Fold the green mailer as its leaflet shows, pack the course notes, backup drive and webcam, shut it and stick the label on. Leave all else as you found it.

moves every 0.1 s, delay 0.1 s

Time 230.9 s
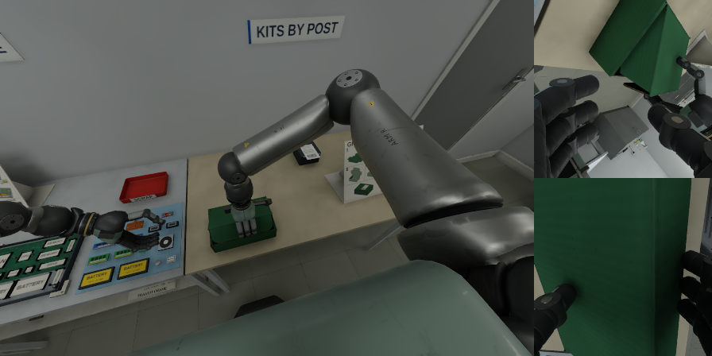C550 R480652326497599511525511404088t500450645i523555646m500555647r477555646e543541334 L411635309579560516538433563042t500531645i523472647m500471646r477471647e357551229 E485550

Ri500499500r500499500
Rt500504500i500498500m500498500r500498500
R501500500502500501500t500504500i500497500m500497500r500497500
R501501501503500501500r500497501
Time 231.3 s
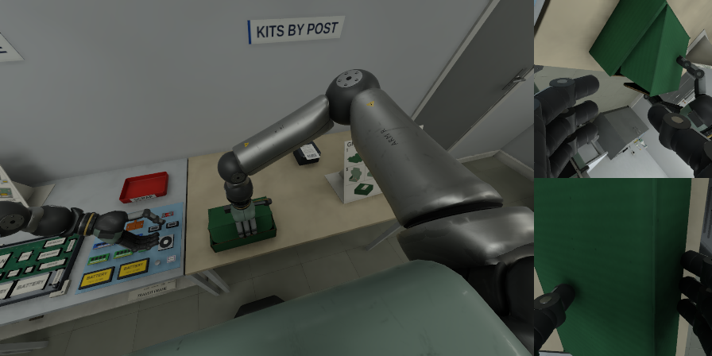C550 R480652326497599512525512404087t500450645i523554646m500555646r477555646e544541334 L411635309579560516538433563042t500531645i523472647m500471646r477471647e357551229 E485550

R501501501503500501500i500497501m500497501r500496501
R501501501503500501500i500497501m500497501
R501501501503500501500
R501501501503499501500m500498500r500498500
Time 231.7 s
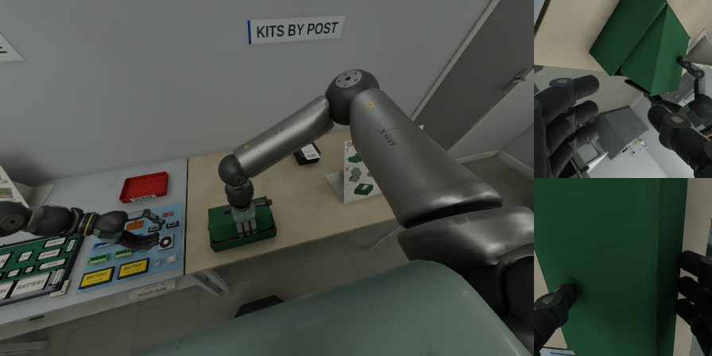C550 R480653327496599515525516405083t500452645i523553647m500553647r477553647e543541334 L411635309579560516538433563042t500531645i523472647m500471646r477471647e357551229 E485550

R501501501503499501500t500501500e496499499
R501501501503500500500t500501500i500498500m500498500r500498500e495498499
Rt500502500e495500499
Ri500497500m500498500r500498500
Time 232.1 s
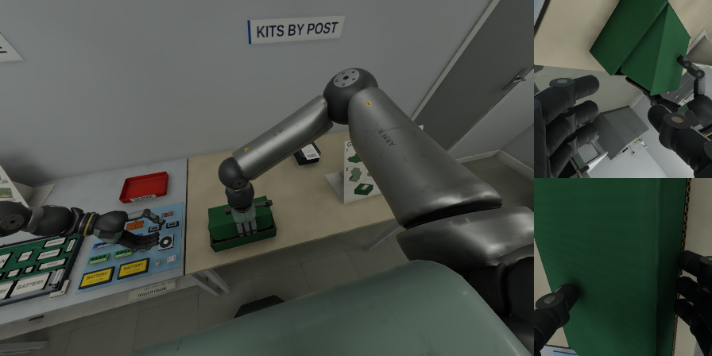C550 R480653327495598519526519405082t500453645i523552647m500552647r477552647e542540334 L411635309579560516538433563042t500531645i523472647m500471646r477471647e357551229 E485550

hold
Rt500502500m500498500r500498500
Rm500498500
Rr500498500
Rt500502500i500497500m500498500
Rr500497500
R501499500
R501499501t500503500m500497500
hold
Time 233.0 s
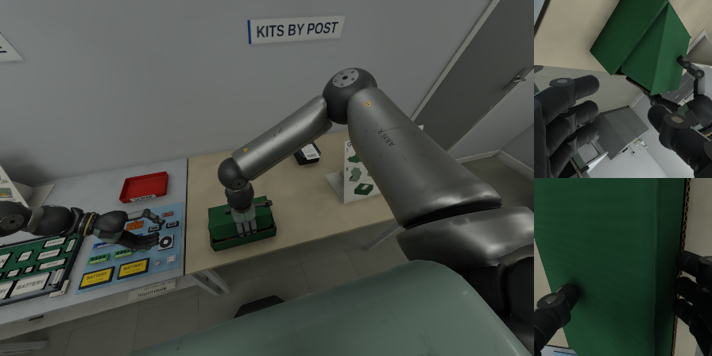C550 R480653328495598519526519405080t500454645i523551647m500551647r477551647e542540334 L411635309579560516538433563042t500531645i523472647m500471646r477471647e357551229 E485550

R500500501
Ri500497500
R501499500
Rr500497500
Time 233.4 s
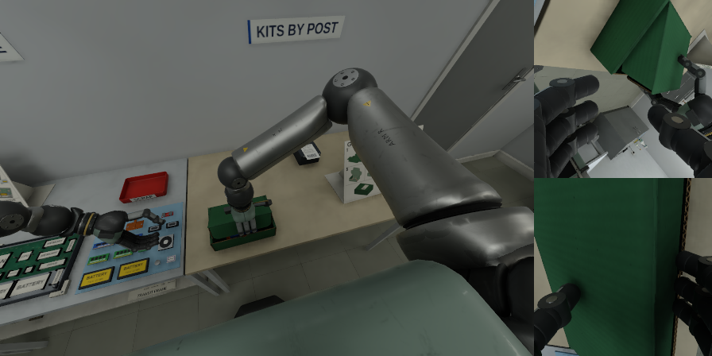C550 R480653328495598519526520405079t500454645i523550647m500550647r477550647e542540334 L411635309579560516538433563042t500531645i523472647m500471646r477471647e357551229 E485550

hold
Rt500503500
R501501499501500501500
R501503498503500502500
R502505498505500502500i500497500m500497500
R501506498506500501500
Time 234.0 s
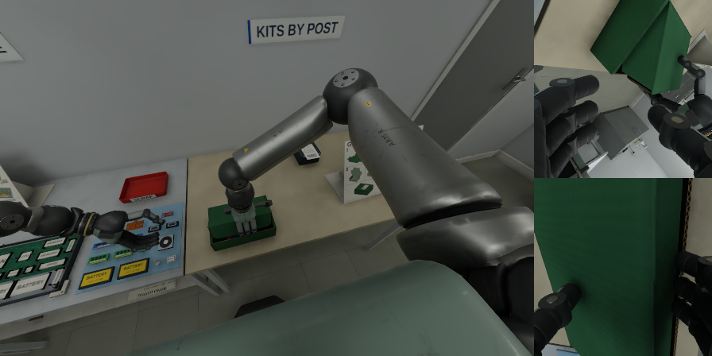C550 R480653328494597522525523406078t500455645i523550646m500550647r477550646e541541334 L411635309579560516538433563042t500531645i523472647m500471646r477471647e357551229 E485550

R501506498506500501500
R501506498505500502500t500503499r500497500
R502506498505500502500
R502506498505500502500t500503500
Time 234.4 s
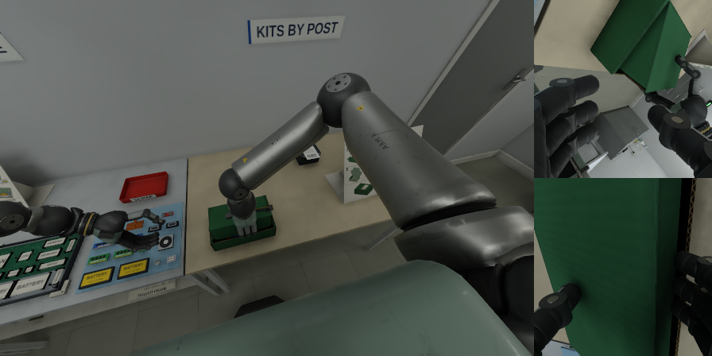C550 R480656327491595531525532408076t500455645i523549646m500549646r477549646e539543333 L411635309579560516538433563042t500531645i523472647m500471646r477471647e357551229 E485550

R501505499504500501500t500505500i500495500m500496500r500496500
Rm500496500r500495500
R501502499501500500500t500506500
hold
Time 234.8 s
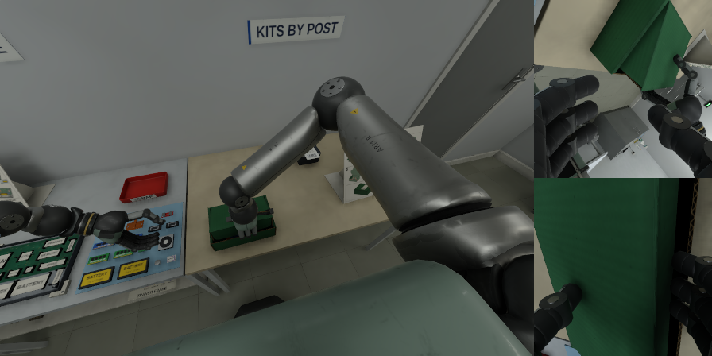C550 R480657327491594534525535410073t500456645i523547646m500547646r477547646e537544333 L411635310579560516538433563042t500531645i523472647m500471646r477471647e357551230 E485550

hold
R501501495496500499500t500503500i500499500m500499500r500499500
R502501491491500498500t500499500i500501500m500501500r500501500
R502501489488500497500
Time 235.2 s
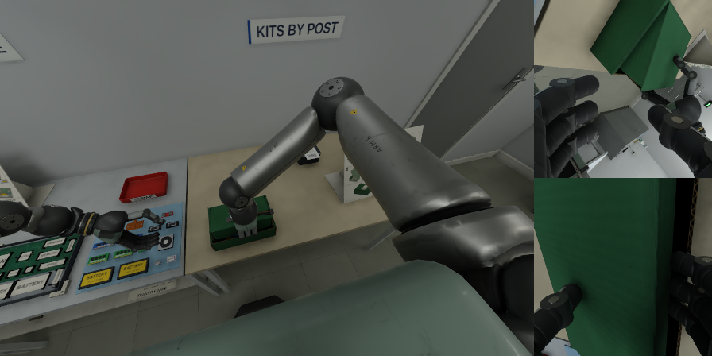C550 R480657326492595531525532409074t500455645i523546646m500546646r477546646e539543333 L411635309579560516538433563042t500531645i523472647m500471646r477471647e357551229 E485550

R502501489488500497500t500501500i500502500m500502500r500502500
R501500491485500496500t500502500m500502500
R502501493482500495500t500502500i500502500r500502500
R502503496481500495500t500498500i500505500m500505500r500505500e504505501
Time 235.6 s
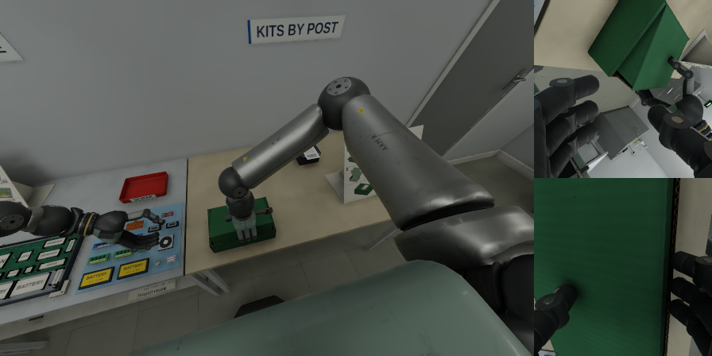C550 R480657323497599512526513404080t500451644i523548646m500548646r477548646e542544334 L411635309579560516538433563042t500531645i523472647m500471646r477471647e357551229 E485550

R502506496481499495500t500493500i500508500m500508500r500508500e498506500
R502508497485500496500t500489500i500510500m500510500r500510500e496508500
R501509498490500498500t500488500m500507500e497512500
R501507499t500488500i500503500m500503500r500503500e498509500
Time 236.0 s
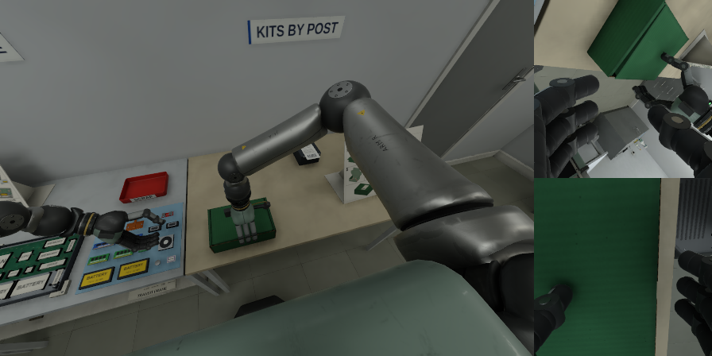C550 R481659321503599490526489404094t500445645i523556646m500557646r477556646e542547334 L411635309578560516538433563042t500531645i523472647m500471646r477471647e357551229 E485550

R502502499t500489499
R507487499497500499500t500490499
R511468499t500492499
R513454497t500501500
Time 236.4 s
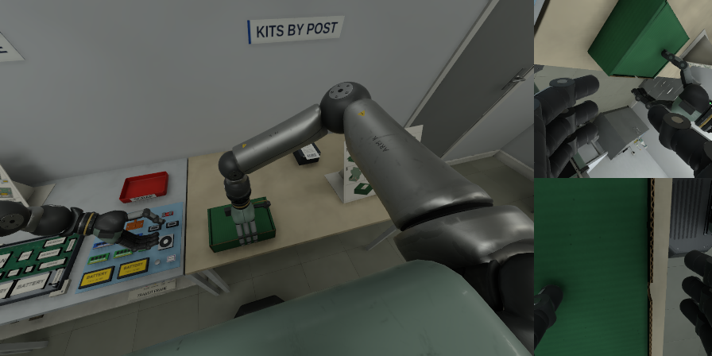C550 R482655321503599488525487404105t500436644i523558646m500558646r477558646e545542334 L411635309579560516538433564042t500531645i523472647m500471646r477471647e357551229 E485550

R514455495t500505501
R510472496
hold
Rt500502500
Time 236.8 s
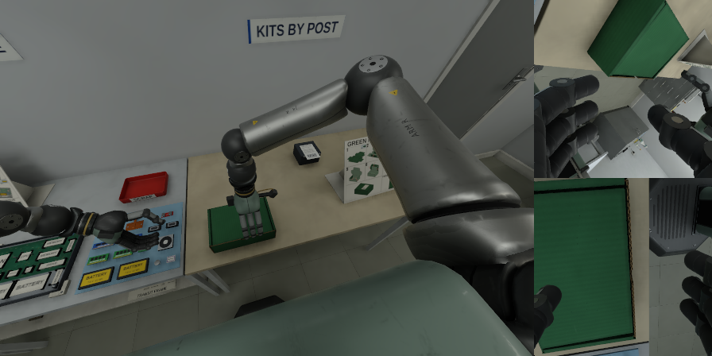C550 R486640320503599487525487404102t500439645i523558646m500558646r477558646e550535334 L411635309578560516538433563042t500531645i523472647m500471646r477471647e356551229 E485550

hold
hold
R502499498
Lt500502501i500495501m500498501r500496501
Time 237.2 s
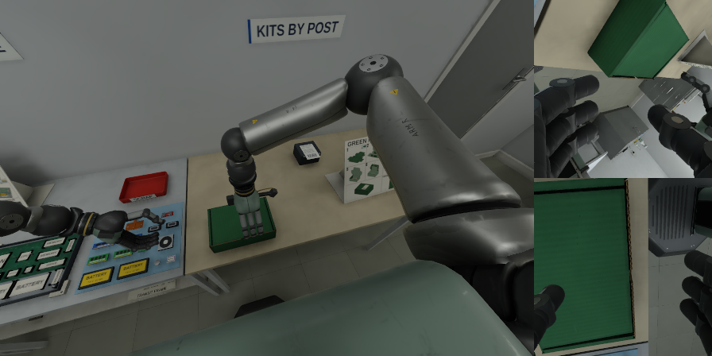C550 R487641320504599486525486404101t500440645i523558646m500558646r477558646e551535334 L411635309579560516538433563042t500531645i523472647m500471646r477471647e357551229 E485550

R501499499 Lt500512504i500483502m500487503r500483502
Lt500525504i500457500m500471503r500458500
Lt500537501i500443490m500463500r500443491
Lt500533498i500450485m500467497r500450485
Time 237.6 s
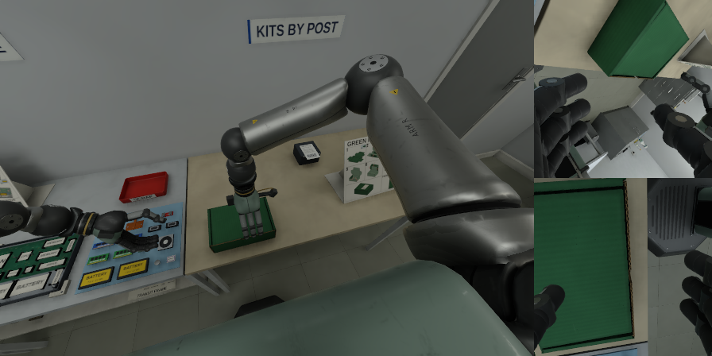C550 R486641320504599487525486404100t500440645i523558646m500558646r477558646e550535334 L411635309579560516538433563075t500545649i523444650m500452650r477444650e357551229 E485550

Lt500523497i500471486r500466482
Lt500512497i500487491r500483488
Lt500509497i500489491r500490492
Lt500505498i500492494
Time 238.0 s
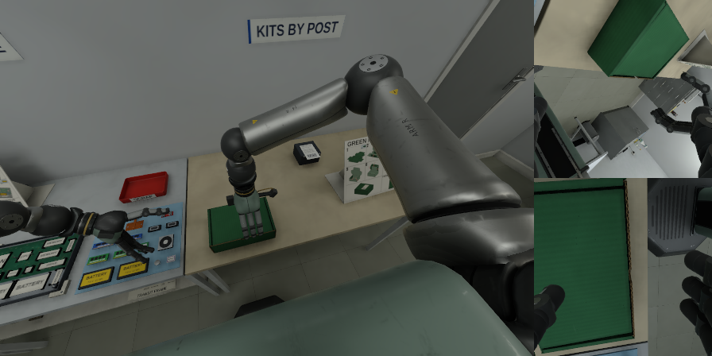C550 R486641320504599487525486404100t500440645i523558646m500558646r477558646e550535334 L411635309579560516538433563126t500572647i523405635m500427647r477401632e357551229 E485550

R513498498501500500500t500503500i500496500m500496500r500496500 L503501503497496501500t500499499i500494495m500503500
R535496497502500501500t500507500i500493500m500493500r500492500e531493500 L507505510492491501500t500494500m500507500
R551494496503500501500t500510500i500490500m500490500r500490500e545489498 L512507514489487501500t500491500m500510500
R556494495504500501500t500510500i500489500m500489500r500489500 L513507515489485501500t500490499m500510499
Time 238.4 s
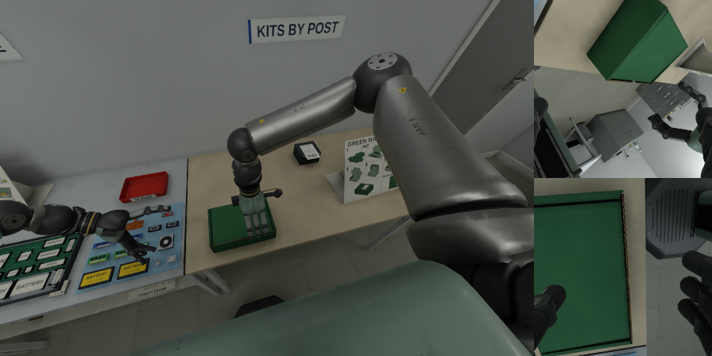C550 R496640319503599489526488404092t500444645i523553646m500554646r477553646e563532334 L413637312577562518533439572121t500571646i523398629m500432647r477398629e358552232 E485550

R555495494503500501500t500508500i500488500m500488500r500489500 L512506515489484501500t500491499m500510499
R553494494503500501500t500506500i500489500m500489500r500495500 L511506515489484500500t500492499m500510499
R552494495503500501500t500506500i500495500m500495500r500495500 L512506515489484499500t500493500m500511500
R553495495504500501500t500507500i500496500m500496500r500495500e555497479 L512506515490484498500t500494500m500511500
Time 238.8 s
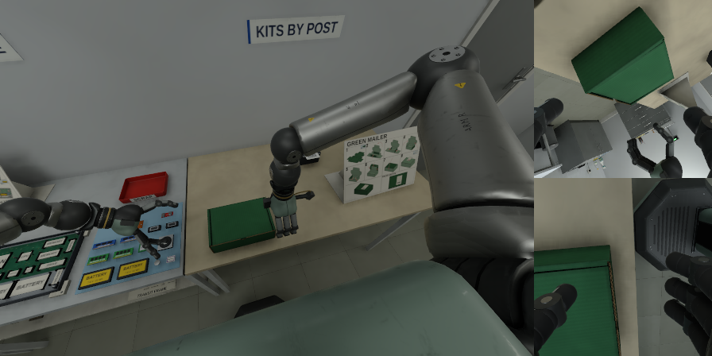C550 R518637318501600494526494404071t500452645i523540646m500540646r477543646e586531328 L417640319572566524515453587098t500560645i523398629m500444646r477398629e357554235 E485550

R553495495504500501500t500497500i500499500m500499500r500499500 L513505515491484498500t500493500m500512501
R553494495503500500500t500504500i500495500m500495500r500495500 L513503515491484498500t500492500m500512500
R542496496502500500500t500501500i500499500m500499500r500499500 L513503514490484497500t500492500m500512500
R520498497t500505500r500498500 L513503514491484496500t500491500m500512500
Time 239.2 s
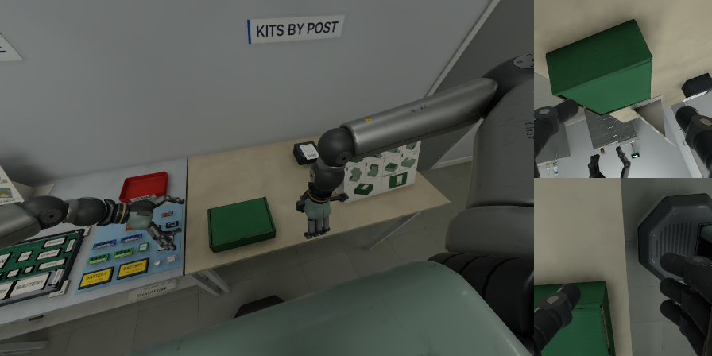C550 R541635316500600499526499403065t500455645i523537646m500537646r477539646e609532315 L422642327567567530492466594077t500553645i523398629m500458647r477398629e358556240 E485550

Rt500501500 L513503514492483495500t500491500m500512500
Rt500507500i500497500m500497500r500496500 L512502514492483495500t500491500m500512500
Rt500501500i500501500m500501500r500499500 L512501513492484495500t500491500m500510500e503503510
Rt500502500i500499500m500499500 L514500513492484494500t500491500m500505500
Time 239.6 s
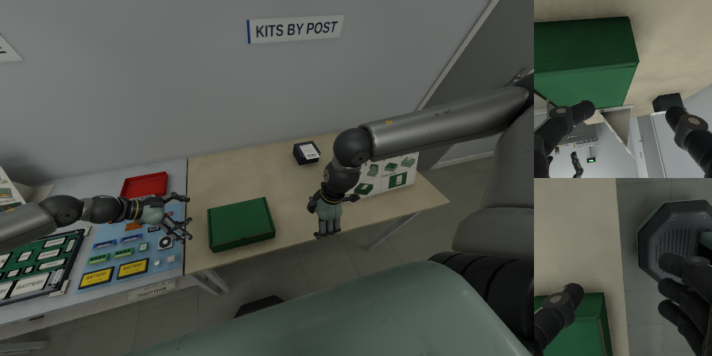C550 R544635316500600500526500403060t500459645i523537646m500537646r477537646e611532315 L428644333564567537467481592054t500544645i523398629m500472647r477398629e360559243 E485550

Rt500501500i500502500m500502500r500502500 L514499513492484493500t500490500m500504500
Ri500501500m500501500 L514500511493484493500t500489500m500502500
Rr500501500 L514499511493484493500t500488500
L514499511493484492500t500497499i500500501m500505499
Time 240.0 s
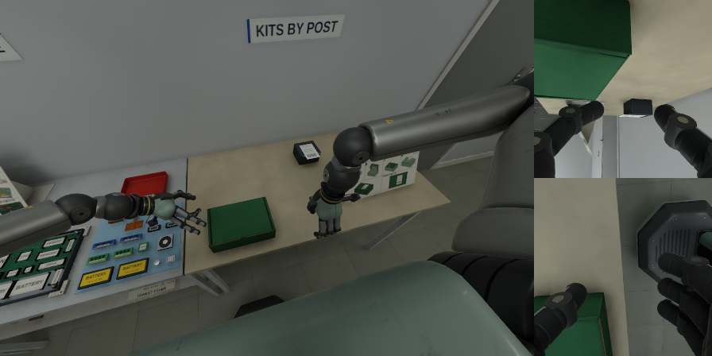C550 R543634316500600500526500403060t500460645i523537646m500538646r477538646e610532315 L433644339561566544444496583039t500533645i523398629m500477647r477398629e361561246 E485550

L513498512493485491500t500492498i500502502m500514496r500504503
L513498510493485491500t500497500i500500501m500499500r500499500
L513497510493485491500t500498500m500499500
L513497509494485491500t500498501m500492502
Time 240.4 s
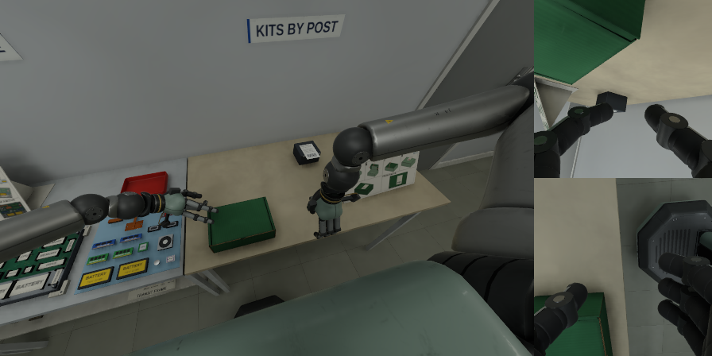C550 R543635316500600500526500403060t500460645i523538646m500538646r477538646e610532315 L439643344558563551427513567026t500527645i523398630m500483645r477399630e362565249 E485550

L512497509494485490500t500498500m500496501
L513497509494485490500
L513496508494486490500e505506508
L512496508494486489500e505505508
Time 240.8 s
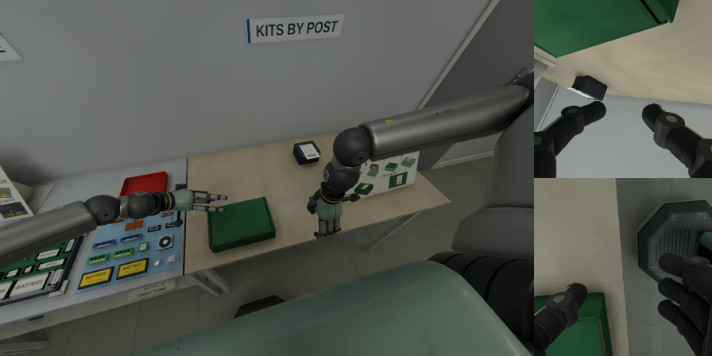C550 R543635316500600500526500403060t500460645i523538646m500538646r477538646e610532315 L445642349555560558417533545030t500525645i523398629m500478646r477397629e364568252 E485550

L512496508494486489500
L511496507494486488500
L511495507494486488500
L511495506494486488500
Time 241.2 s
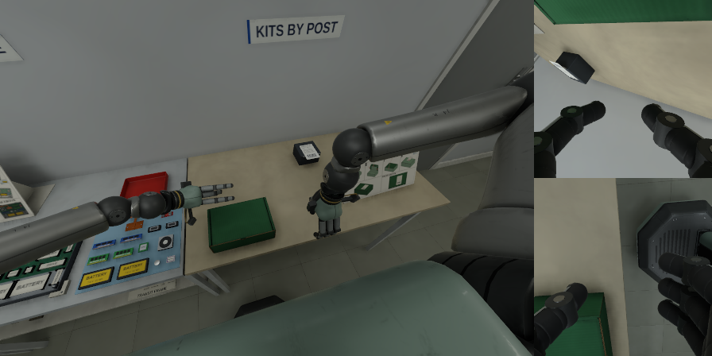C550 R543635316500600500526500403060t500460645i523538646m500538646r477538646e610532315 L450641353552556564417551523030t500525645i523398629m500477646r477397629e366572254 E485550

L511495506495487488500
L510496505495487488500
L510495505495487488500
L510495505494487487500
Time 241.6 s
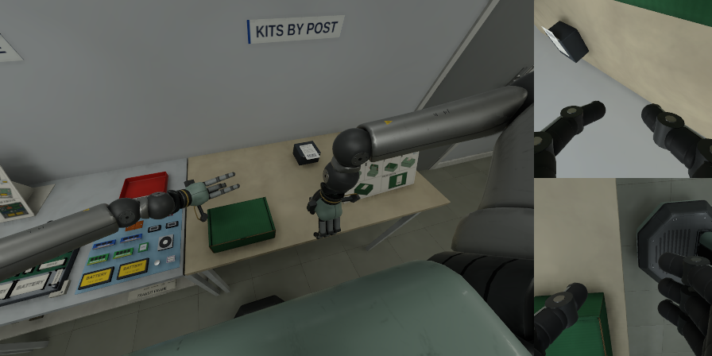C550 R543635316500600500526500403060t500460645i523538646m500538646r477538646e610532315 L453640356550553569424565505030t500525645i523398629m500477646r477397629e368576256 E485550

L510495505494487486500
L509495504495488487500
L508494503495488487500
L508494503495488486500e505507504
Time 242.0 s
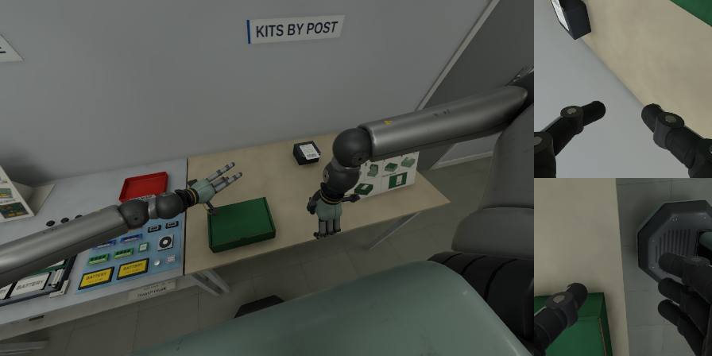C550 R543635316500600500526500403060t500460645i523538646m500538646r477538646e610532315 L458638359547550573439578486030t500525645i523398629m500477646r477397629e370580257 E485550

L508495504495488486500e506507505
L508496503495488486500e507509505
L508495503495488486500
L507495502495488486500
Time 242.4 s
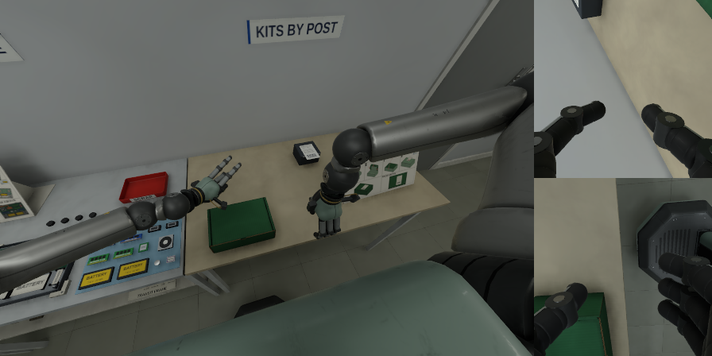C550 R543635316500600500526500403060t500460645i523538646m500538646r477538646e610532315 L461636361542546578464588468030t500525645i523398629m500477646r477397629e372584258 E485550

L507495502495489486500
L506495501496489486500
L506495501496488486500
L506495501495489486500
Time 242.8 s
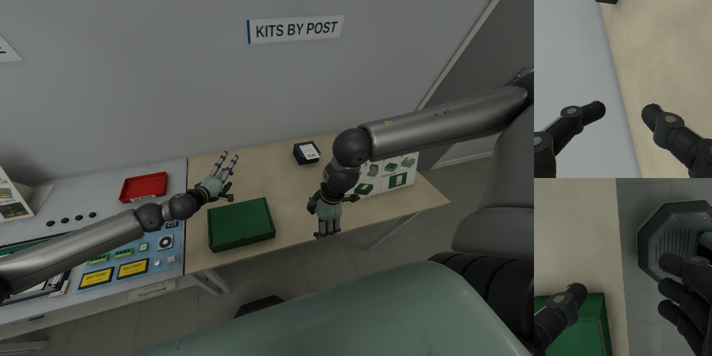C550 R543635316500600500526500403060t500460645i523538646m500538646r477538646e610532315 L464634362539544581486590458030t500525645i523398629m500477646r477397629e375589258 E485550

L506500501495490486500
L505511501496490488500
L504513500497493491500
L502507499499497496500
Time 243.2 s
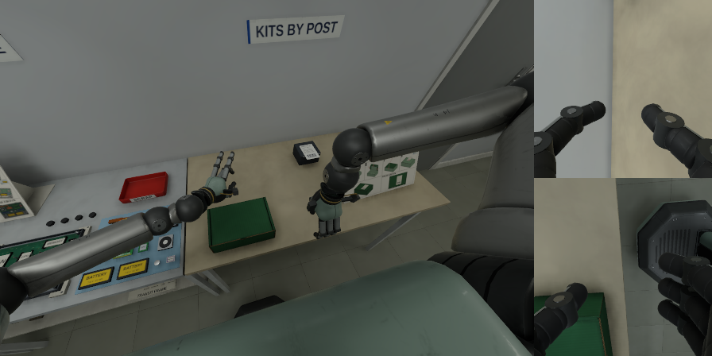C550 R543635316500600500526500403060t500460645i523538646m500538646r477538646e610532315 L466636363535542584510587452030t500525645i523398629m500477646r477397629e378594258 E485550

hold
hold
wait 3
L499498499
R499500499
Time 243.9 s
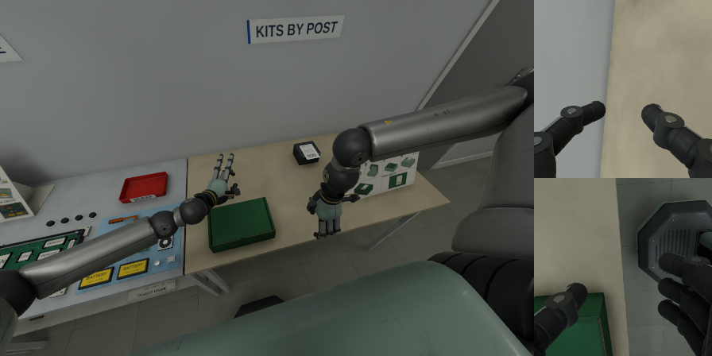C550 R543635316500600500526500403060t500460645i523538646m500538646r477538646e610532315 L466637363534542584512587452030t500525645i523398629m500477646r477397629e379595258 E485550

hold
hold
hold
B500498500
R500499498 B501491500
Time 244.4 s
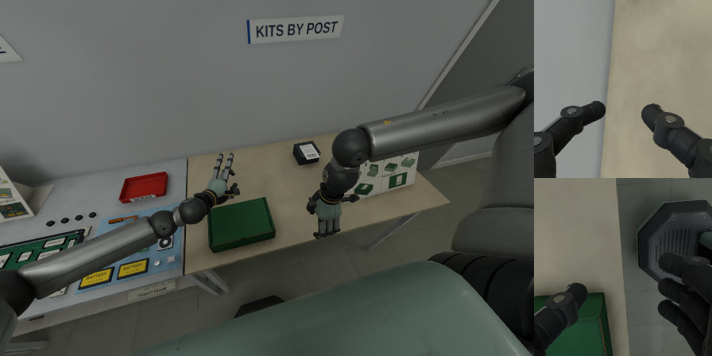C550 R543635316500600500526500403060t500460645i523538646m500538646r477538646e610532315 L466637363535542584512587452030t500525645i523398629m500477646r477397629e379595258 E485550

B503482500
B505473500
B507465500
B508457500
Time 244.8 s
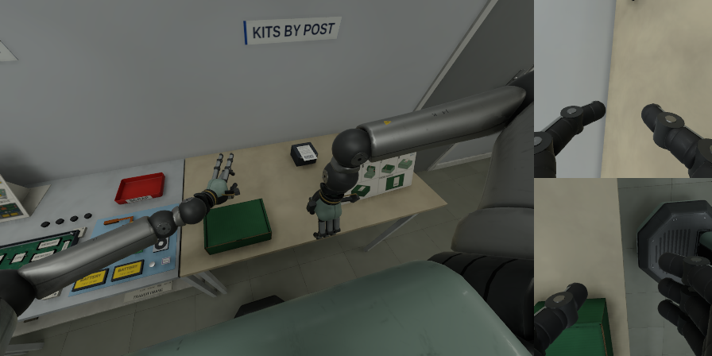C550 R544635316500600500526500403060t500460645i523538646m500538646r477538646e613532317 L467637363535542584513587452030t500525645i523398629m500477646r477397629e382595260 E485550

B508451500
B509444499
B511440499
B512436500
